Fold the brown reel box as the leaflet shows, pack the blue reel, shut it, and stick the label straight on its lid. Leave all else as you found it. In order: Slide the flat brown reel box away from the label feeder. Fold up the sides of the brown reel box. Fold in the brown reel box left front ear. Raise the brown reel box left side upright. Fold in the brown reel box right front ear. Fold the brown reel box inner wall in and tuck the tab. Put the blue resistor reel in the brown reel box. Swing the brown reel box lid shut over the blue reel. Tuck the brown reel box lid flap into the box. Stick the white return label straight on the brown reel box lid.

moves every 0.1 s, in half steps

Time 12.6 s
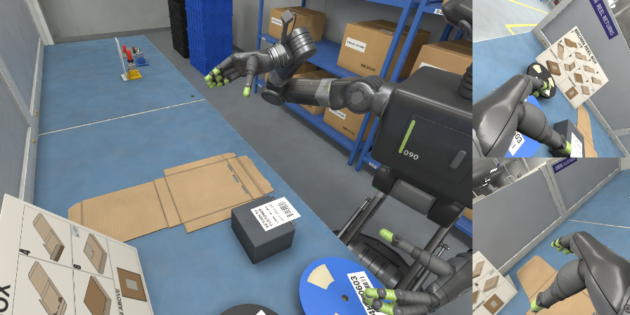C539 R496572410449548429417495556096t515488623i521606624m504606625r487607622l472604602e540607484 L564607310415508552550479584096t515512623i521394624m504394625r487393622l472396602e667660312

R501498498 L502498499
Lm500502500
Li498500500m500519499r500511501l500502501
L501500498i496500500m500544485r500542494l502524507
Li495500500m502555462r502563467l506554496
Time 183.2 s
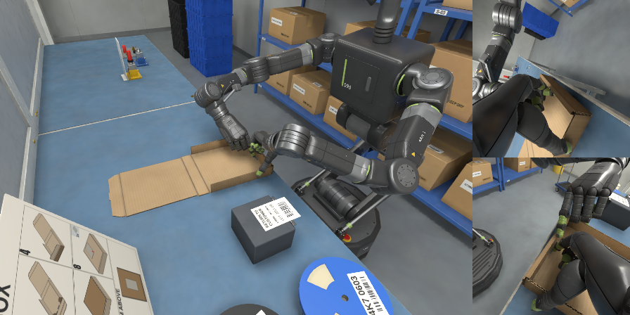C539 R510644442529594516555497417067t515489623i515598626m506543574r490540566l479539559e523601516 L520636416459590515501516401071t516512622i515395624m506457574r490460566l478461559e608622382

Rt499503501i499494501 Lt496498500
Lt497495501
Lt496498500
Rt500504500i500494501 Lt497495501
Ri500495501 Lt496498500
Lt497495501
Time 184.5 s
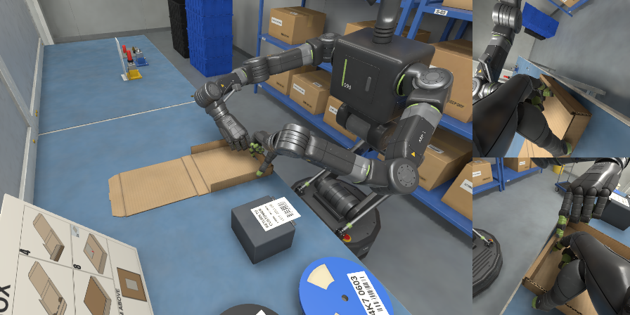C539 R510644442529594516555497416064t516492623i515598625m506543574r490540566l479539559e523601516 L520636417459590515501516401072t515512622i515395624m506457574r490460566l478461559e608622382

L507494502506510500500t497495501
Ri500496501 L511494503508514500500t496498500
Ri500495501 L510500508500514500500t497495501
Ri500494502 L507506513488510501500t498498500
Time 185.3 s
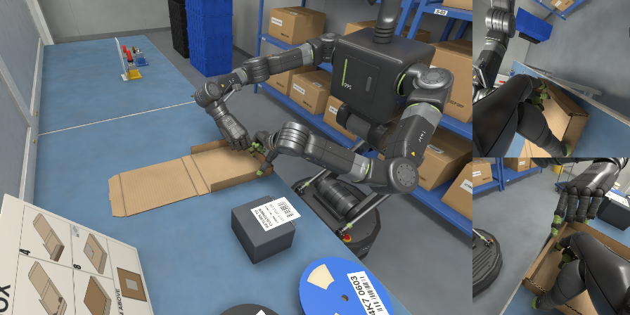C539 R510644442529594516555497416064t516491623i515598626m506543574r490540566l479539559e523601516 L521637417459590514495513401075t514514621i515391623m506457574r490460566l478461559e608622382

Lt499493502i500502501
Ri500495501 Lt498495501i500506502
Lt499492502i500506502
Lt498496500
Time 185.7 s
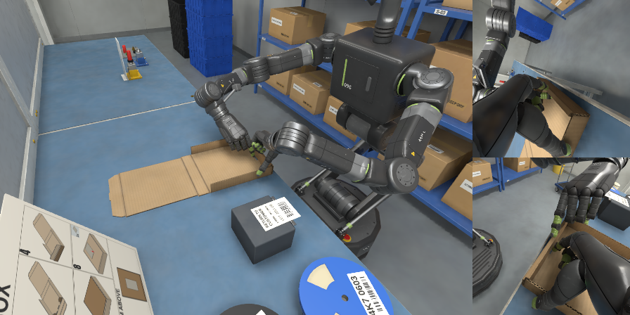C539 R510644442529594516555497416064t516491623i515598626m506543574r490540566l479539559e523601516 L521637417459590514495513401074t514514621i515393623m506457574r490460566l478461559e608622382

Ri500496500 Lt499493501
Lt498496500i499506502
Lt498493502i499507502
Ri500496501 Lt498496501
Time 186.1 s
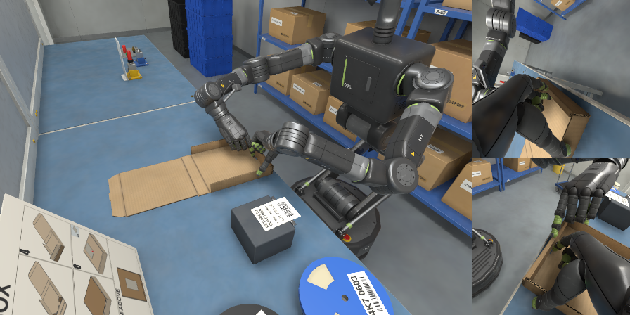C539 R510644442529594516555497416064t516491623i515598625m506543574r490540566l479539559e523601516 L521637418459590514495513401074t514514621i515393623m506457574r490460566l478461559e608622382

Ri500495501 Lt499492502i500508502
Ri500494502 Lt498495501i500506502
Ri500493502 Lt499492502i500505502
Lt498496501
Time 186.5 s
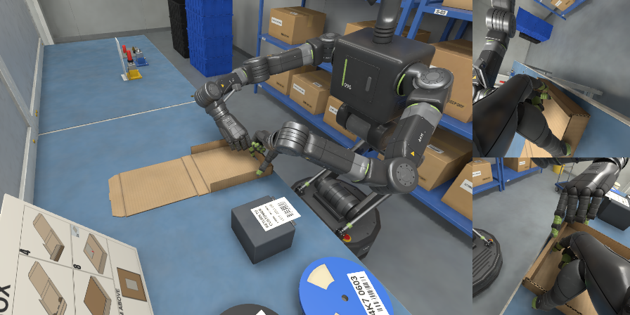C539 R510644442529594516555497416064t516491623i515598626m506543574r490540566l479539559e523601516 L521637418459590514495513401073t514513621i515393623m506457574r490460566l478461559e608622382

Lt499493502i500509503
Lt498496501i500510503
Ri501495501 Lt499492502
Lt498496501
Ri501496501 Lt498493501i500509502
Lt498497500
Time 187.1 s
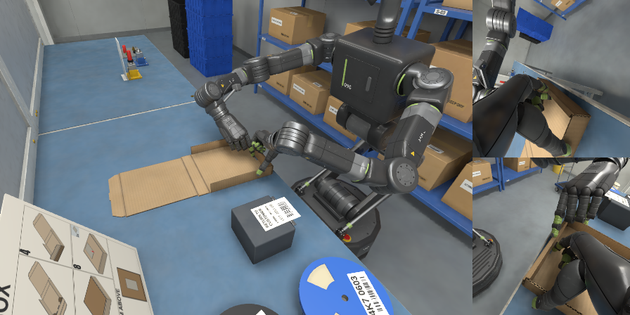C539 R510644442529594516555497416064t516491623i515598626m506543574r490540566l479539559e523601516 L521637418459590514495513401073t514514622i515395624m506457574r490460566l478461559e608622382

Lt498493501i500510503
Ri500497500 Lt498497500i500507502
Lt498494501i500509502
Lt497497500i500510502
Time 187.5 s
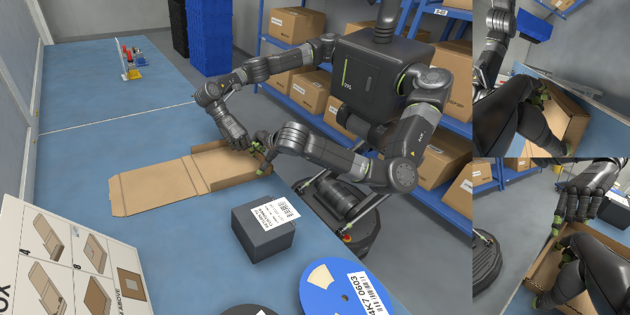C539 R510644442529594516555497416064t516491623i515598625m506543574r490540566l479539559e523601516 L521637418459590514495513401073t514514621i515395624m506457574r490460566l478461559e608622382

Lt498493501i500509502
Lt497497501i500507502
Rt499501500 Lt498493502
Ri501495501 Lt498496501i501514504
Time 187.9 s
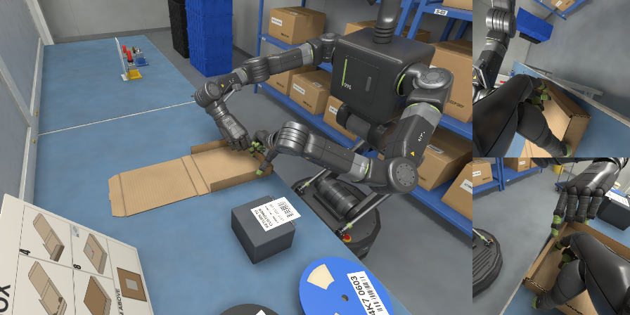C539 R510644442529594516555497416064t516492623i515598625m506543574r490540566l479539559e523601516 L521637418459590514495513401073t514514621i515395624m506457574r490460566l478461559e608622382

Lt498492502i500511503
Rt499501500i501494501 Lt498496501i501512503
Ri500494502 Lt498492502i500513503
Ri500493502 Lt498496500
Lt498492502
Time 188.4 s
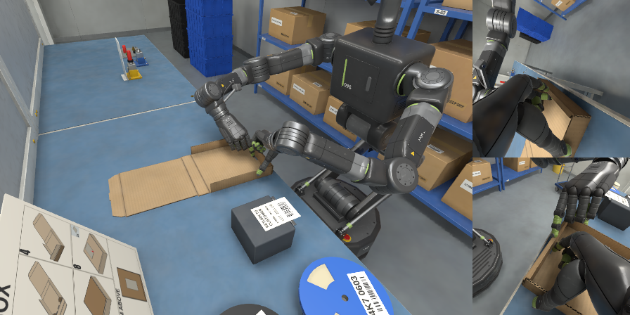C539 R510644442529594516555497416063t515492623i515598626m506543574r490540566l479539559e523601516 L521637418459590514495513401073t514514621i515396624m506457574r490460566l478461559e608622382

Lt498496500i501512503
Ri501494501 Lt498493502
Ri501495501 Lt498497500
Lt497492502
Lt497495501
Lt498492502i500512503
Ri501496501 Lt497495501
Lt498492502
Rt500501500 Lt498496501i501514503
Lt498492502
Lt498496500
Ri501497500 L498506501t498492502
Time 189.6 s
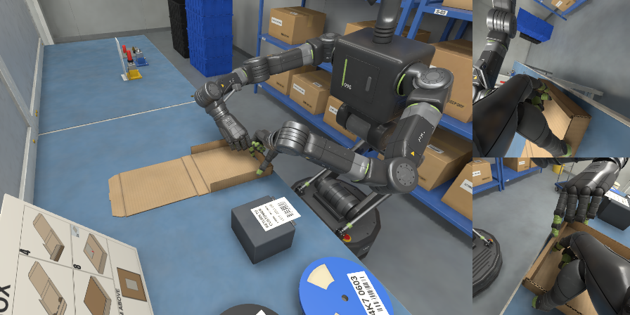C539 R510644442529594516555497416063t516492623i515598626m506543574r490540566l479539559e523601516 L521636418459590514495513401073t515515621i515397624m506457574r490460566l478461559e608622382

Lt497496500i500512503
Rt500501500 Lt497493502
Lt497497500i500513503
R503504503504498501500i500496501 Lt498492502
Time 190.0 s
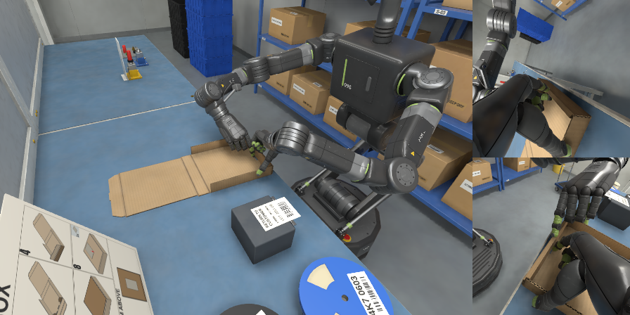C539 R510644442529594516555497416063t516493623i516598625m506543574r490540566l479539559e523601516 L521637418459590514495513401073t514515621i515397624m506457574r490460566l478461559e608622382

R502500501512498505500t500500501i500495502 Lt498495501
R504496501521498509500t501500501i501494502 Lt498492502i501513503
R504494499526498512500t501500500i500493501 Lt498495501
R504494501526498512500 Lt498492502
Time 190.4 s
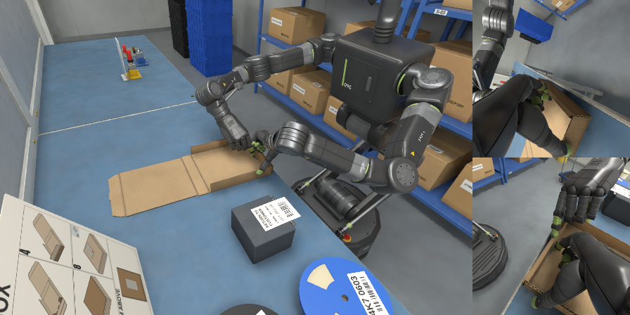C539 R510642442525593526555508417064t517492623i515598626m506543574r490540566l479539559e524597512 L521637418459590514495514401072t515514621i515397624m506457574r490460566l478461559e608622382

R503498503519498509500t500500499 Lt497496501
Rt500501500 Lt498493502
Ri501493502 Lt498496500
Rt499498501 Lt498493501
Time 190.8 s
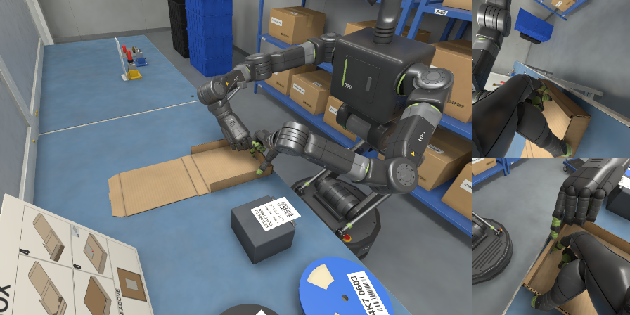C539 R510641442522592532554516418064t517492623i515599625m506543574r490540566l479539559e525595509 L521637418459590514495514401073t515514621i515397624m506457574r490460566l478461559e608622382

Lt498496500
Rt498497500 Lt498493502
Rt499498500 Lt497496501
Lt498492502
Lt498495501
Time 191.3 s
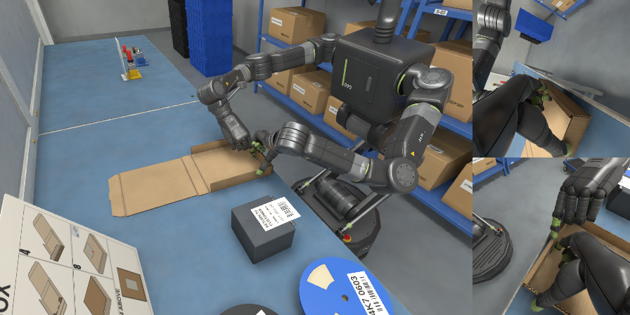C539 R510641442522592532554516418068t515488623i515599626m506543574r490540566l479539559e525595509 L521637418459590514495514401072t515514622i515397624m506457574r490460566l478461559e608622382

Lt498492502
Lt498496500
Ri501493501 Lt498493502
Lt498496501
Lt498493502
Lt497497500
Lt498493501
Lt498497500
Lt498493501
Lt497497500
Lt498494501
Lt497497500
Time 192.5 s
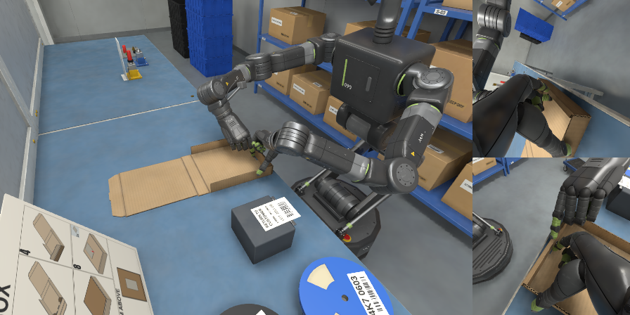C539 R510641442522592532554516418068t515488623i515599625m506543574r490540566l479539559e525595510 L521637418459590514495514401072t515514621i515397624m506457574r490460566l478461559e608622382

Lt498493502
Lt497497501
Lt498493502
Lt498495501
Ri502492502 Lt498492502
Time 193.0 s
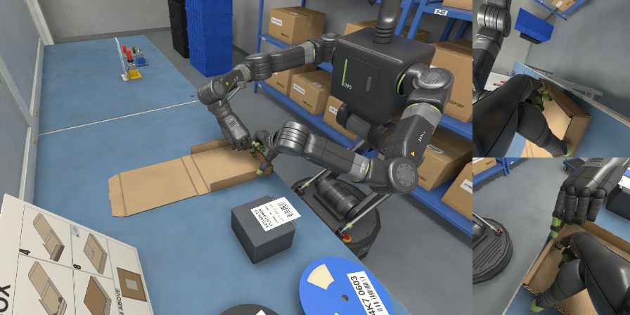C539 R510641442522592532554516418069t515487623i515599625m506543574r490540566l479539559e525595510 L521637418459590514495514401072t515514621i515397624m506457574r490460566l478461559e608622382

Lt497496500
Lt498493502
Lt497496501
Lt498492502
Lt498495501
Lt498492502
Lt497497500
Lt498493501
Rt499501500i500492501 Lt497497500
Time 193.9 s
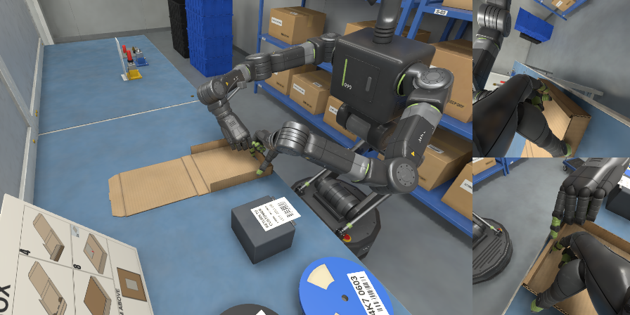C539 R510641442522592532554516417069t515487623i516599626m506543574r490540566l479539559e525595510 L521637418459590514495514401072t515514621i515397624m506457574r490460566l478461559e608622382

Lt498493501
Lt497497500
Ri501493502 Lt498494502
Lt497497500
Lt498493502
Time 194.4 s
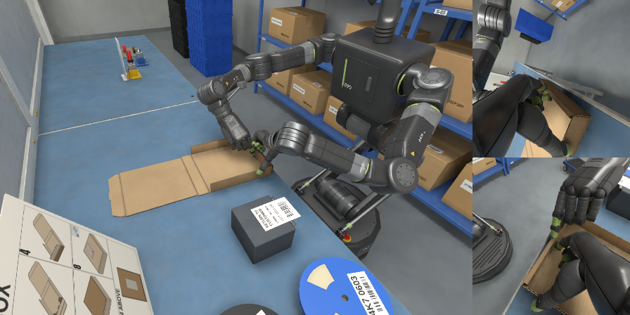C539 R510641442522592532554516418068t515488623i515599626m506543574r490540566l479539559e525595510 L521637418459590515495514401073t515515621i515397625m506457574r490460566l478461559e608622382

Rt500501500 Lt498495501
Lt498492502
Lt498495501
Rt500501500 Lt498492502
Ri501494501 Lt498496501
Rt500502500 Lt498492502
Rt500502500 Lt498496501
Rt500503500 Lt498492502
Rt500503501 Lt497496500
Rt500503501 Lt498493501
Lt497497500
Ri501493502 Lt498494501
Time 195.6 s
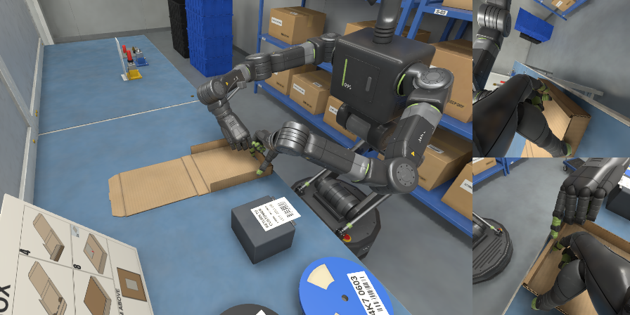C539 R510641442522592532554516418066t516491623i516599625m506543574r490540566l479539559e525595510 L521636418459590514495514401072t515514621i515397624m506457574r490460566l478461559e608622382

Rt500502500 Lt497497500
Ri501492502 Lt498493502
Lt497497501
Rt500502501i501493501 Lt498493502
Lt497495501
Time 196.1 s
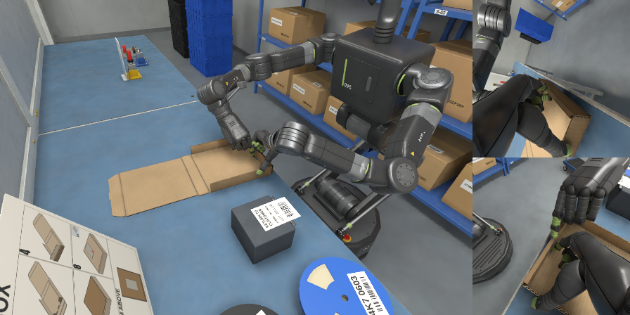C539 R510641442522592532554516418065t516491623i516599626m506543574r490540566l479539559e525595510 L521636418459590515495514401073t515515621i515397625m506457574r490460566l478461559e608622382

Ri501494501 Lt498492502
Rt499502500 L496504501t497497500
L494502500496500499500t498493501
Ri500493501 L492500500t497497500
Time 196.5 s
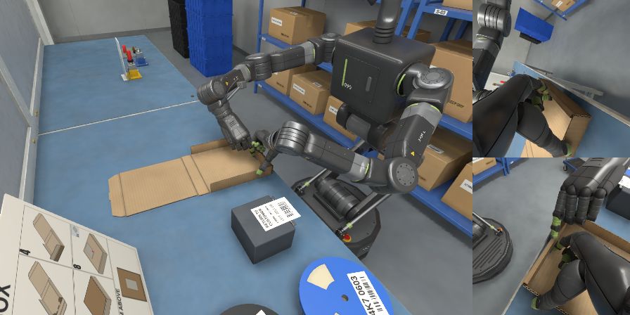C539 R510641442522592532554516418065t516491623i516599625m506543574r490540566l479539559e525595510 L521636418459590514495513401072t515514621i516397625m506457574r490460566l478461559e607621382

Ri500493502 L492500500t497494501
Rt500502501i501492502 L492500500t496497500
Ri501492502 Lt496494501
Lt495497500
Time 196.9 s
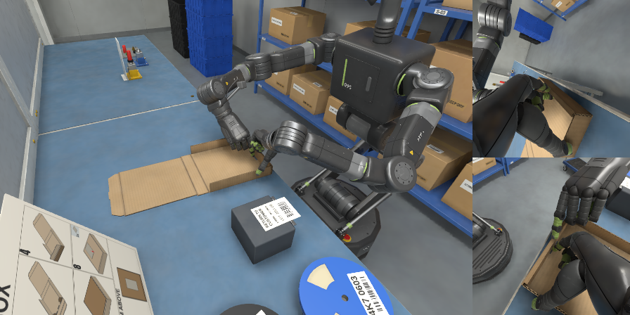C539 R510641442522592532554516418066t516490623i515598626m506543574r490540566l479539559e525595510 L520636418460590514495513401071t517513621i517397625m506457574r490460566l478461559e606621382

Rt499502500i501493501 Lt496494501i499513502
Ri501494501 Lt495497500i498513502
Lt496494501
Rt499502500 Lt495497500i498511502
Rt499503501 Lt496494501
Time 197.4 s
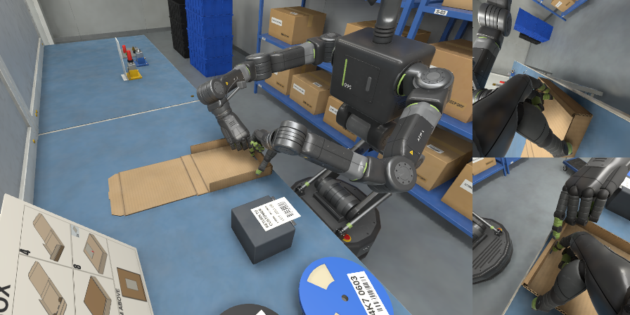C539 R510641442522592532554516418066t515490623i515599625m506543574r490540566l479539559e525595510 L520636418460590514495513401070t517513621i515399625m506457574r490460566l478461559e606621382

Lt495497500
Ri502493502 Lt495494502
Rt500502500 Lt495497501i501510503
Lt496493502
Lt495496501i502510502
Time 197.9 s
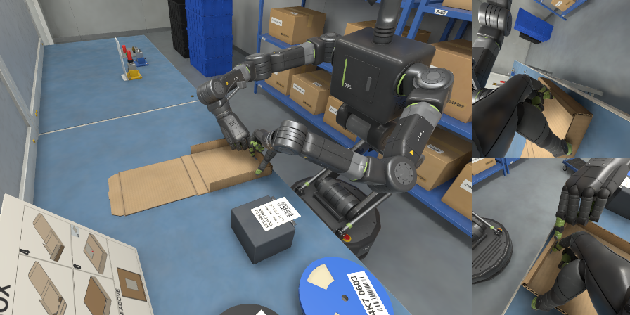C539 R510641442522592532554516417065t516491623i515598626m506543574r490540566l479539559e525595510 L520636417459590514495513401069t517513622i514401626m506457574r490460566l478461559e606621382

Rt499503501 Lt495494501i502509502
Ri501494501 Lt495497500i503508502
Ri501495501 Lt495493501
Rt499502500 Lt495497500
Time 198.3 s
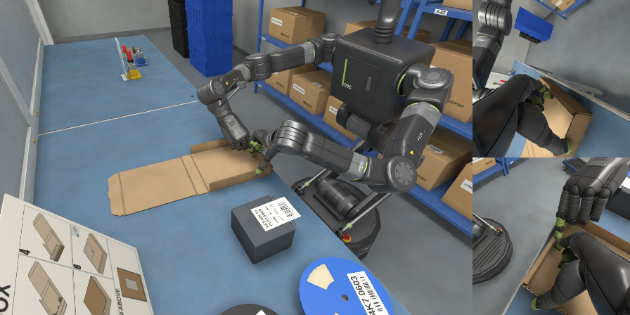C539 R510641442522592532554516417066t516490623i515598626m506543574r490540566l479539559e525595510 L520636417459590514496513401068t517512622i514400625m506457574r490460566l478461559e606621382

Ri501496501 Lt495495501i502508502
Lt494498500
Lt495495501i502507502
Lt494498500i502507501
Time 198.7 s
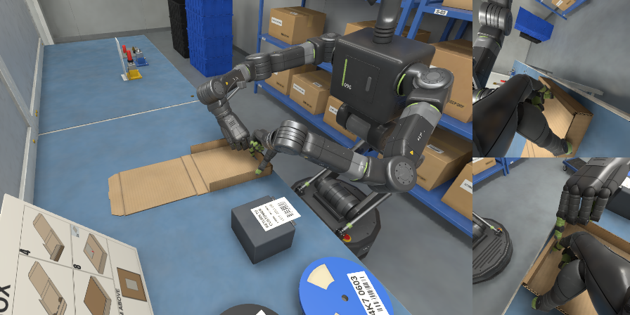C539 R510641442522592532554516417065t516491623i515599626m506543574r490540566l479539559e525595510 L520636417459590514496513401069t517512622i515400626m506457574r490460566l478461559e606621382

L499504502t495494501i502506501
Lt495497500
Ri501496501 Lt495494501i502508502
Lt495497500i502509503
Ri501497501 Lt495495501i502510503
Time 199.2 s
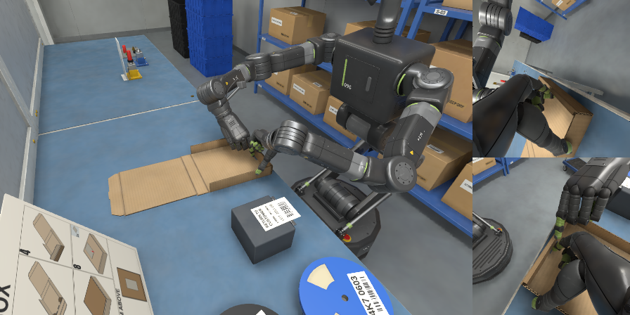C539 R510641442522592532554516417065t516491623i515599626m506543574r490540566l479539559e525595510 L520636417459590514496513401068t517512622i515400626m506457574r490460566l478461559e606621382

Lt495498500
Lt495495501i502508502
Lt495498500
Ri502498500 L499508502494500500500t495494501
R505504503 L499514504488500501500t495498500i502506501
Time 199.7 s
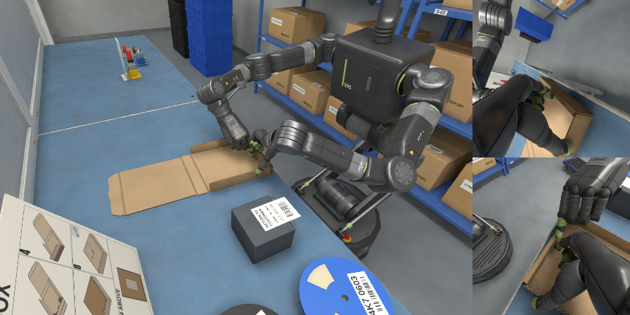C539 R510641442522592532554516417065t515491623i515599626m506543574r490540566l479539559e525595510 L520636418459590513496513401068t517513622i515402626m506457574r490460566l478461559e606621382

R505502503i501499500 L500520506485500500500t495494501i502504501
R505500503 L500528506484500500500t495498500i503503501
R505498503i502498501 L498530507483500498500t496494501i504502501
R505500503 L498532507t496498500i505502501
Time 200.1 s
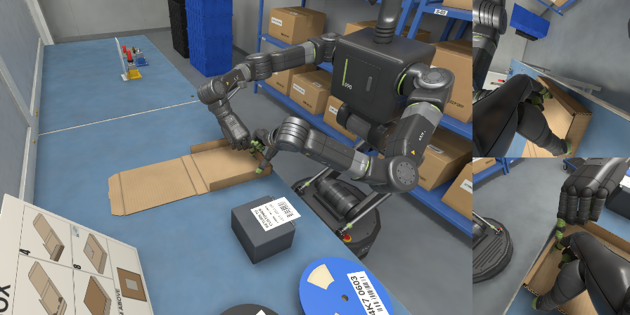C539 R510641442521592533554517418065t515491623i514599625m506543574r490540566l479539559e525595510 L521636417458590509496508400068t515512622i512400625m506457574r490460566l478461559e607620382

R505500505i503498501 Lt497494501i506502501
Ri503498501 L496532509t497498500i506501501
R507500504 L496532509t497495501i506500501
R507500504t501501500 L496534509485500498500t497498500i507499501
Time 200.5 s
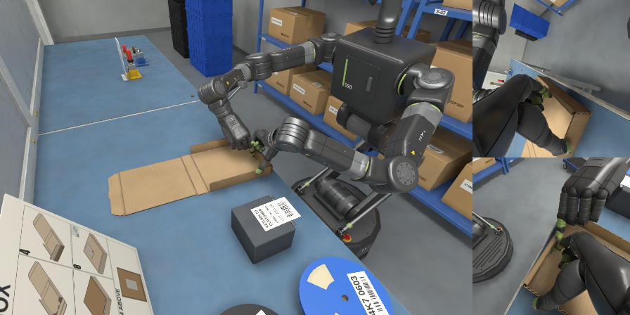C539 R510641442521592533554517417065t514491623i514598626m506543574r490540566l479539559e524595510 L521636417458590510496509400069t515511622i512398624m506457574r490460566l478461559e607621382

Lt498495501i508499501
R508502506t502501500i505499500 L497532511t497498500
Lt498495501
L499530513486500495500t497499500i509505503
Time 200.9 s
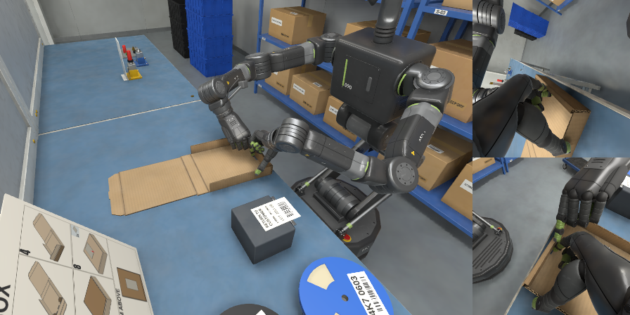C539 R511641443521592533553517417065t515491622i514598625m506543574r490540566l479539559e524595511 L520637417457590509496508400071t515511622i512392622m506457574r490460566l478461559e607621382

Ri505498501 Lt498496501
Rt501501500 Lt497499500i510507504
Rt502501500i506497502 L499530513t498495501i510508504
Ri506496502 Lt498498500i511508504
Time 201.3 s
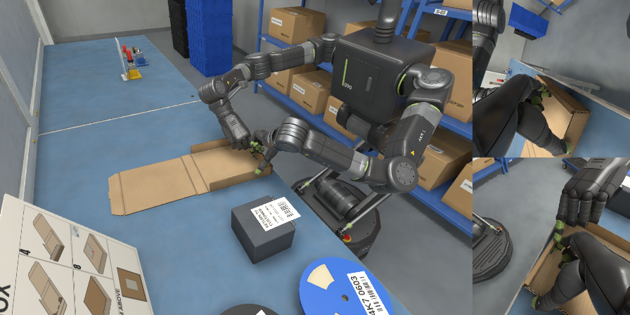C539 R511641443521592533553517417064t516491622i514599625m506543574r490540566l479539559e524595511 L520637417457590509496508400072t515512622i512393623m506457574r490460566l478461559e607621382

Ri506495502 Lt498495501i511509504
Lt497499500i511509504
Ri507496501 Lt498495501i512510504
Lt497499500
Lt497495501i512511505
Lt497498500i513512505
R508500506 Lt497495501i512513505
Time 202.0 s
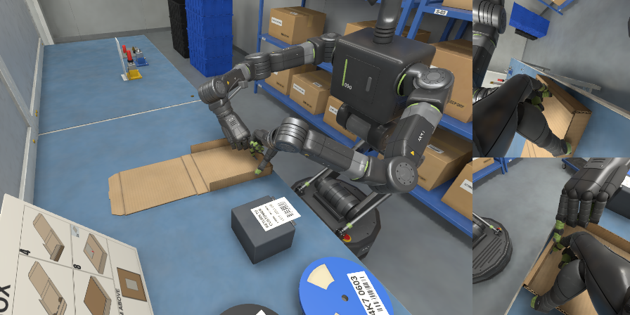C539 R510641443521592532553517417064t518491622i515598625m506543574r490540566l479539559e524595511 L520636417457590509496508400072t515512622i514393623m506457574r490460566l478461559e607621382

Ri507495502 Lt496498500i512512505
Ri507494502 Lt497495501i512513505
Lt496498500
R510502508 L500532508486502495500t497494501
R513502509i507494502 Lt496498500i512512504
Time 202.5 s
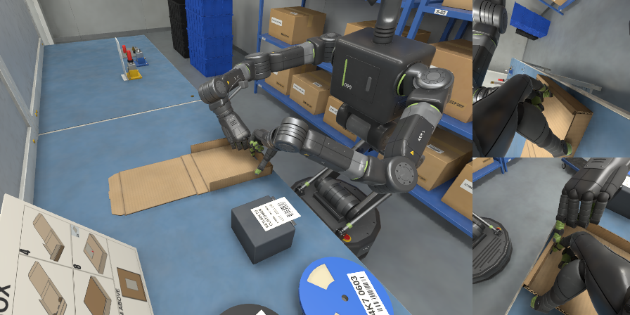C539 R511641443521592532552517417064t518491622i515598626m506543574r490540566l479539559e524595512 L520636418458590510497509400072t516513622i515394624m506457574r490460566l478461559e607621382

Lt497494501
R515502509 L502532508487502497500t496497500
Ri508494502 Lt496494501i511513504
R515502509 L503532505t496497500
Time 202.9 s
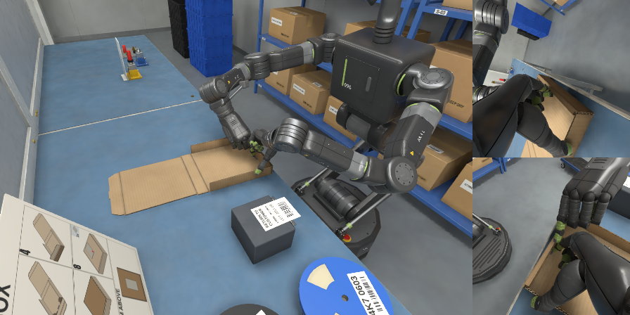C539 R511641443521592532552517416064t517491622i514598626m506543574r490540566l479539559e523595513 L520636418457590510497510401073t516514621i516395624m506457574r490460566l478461559e607621382

R515502509 L503530505486502495500t497494501
R517502510i509495501 Lt496497500
Ri510496501 L503530505487504497500t496493502
L503530505487504497500t496496501
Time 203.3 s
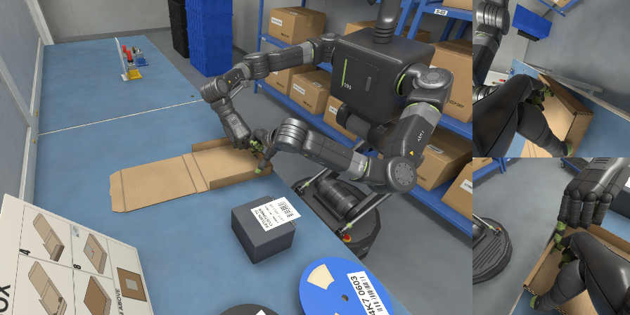C539 R512641443521592532552517416064t518491622i514597625m506543574r490540566l479539559e523596514 L520636418458590511496511401073t516514621i517395624m506457574r490460566l478461559e607621382

Lt497493502
Lt496495501i508512504
Rt499501500i510495502 Lt497492502
Lt497496501
Rt498501500i510495502 Lt497493501i507512504
Ri510495502 L501530504t496497500
Lt497494501i507513504
Lt497499500
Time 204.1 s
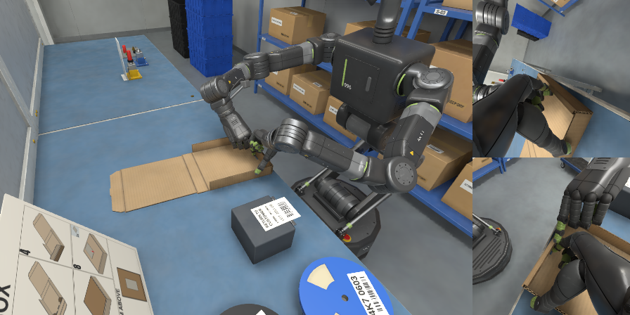C539 R512641443521592532552518416064t518491622i515597626m506543574r490540566l479539559e523596514 L520636418458590511496510401072t515512622i517393623m506457574r490460566l478461559e607621382

Ri510496501 Lt497495501i506515505
Ri509497501 Lt497498500i507516505
Ri509498501 Lt497495501i506517505
Rt498501501i509498501 Lt497499500i506517505
Lt497495501i506518505
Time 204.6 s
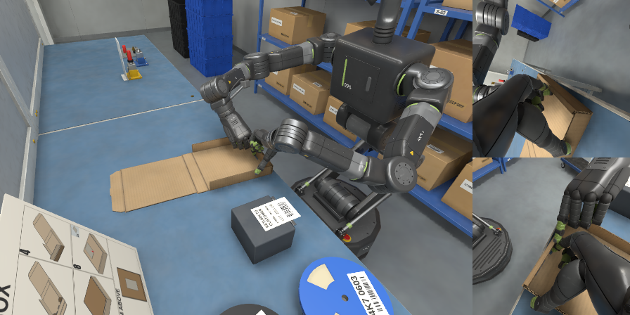C539 R512641443521592532552518416065t517490622i516596626m506543574r490540566l479539559e523596514 L520636418458590511496510401073t515513622i516393623m506457574r490460566l478461559e607621382

Ri509499500 Lt497498500
Rt498502500 L501528504487500497500t497495501i506518505
Ri509500501 Lt497498500i506519505
Ri509499501 Lt498495501
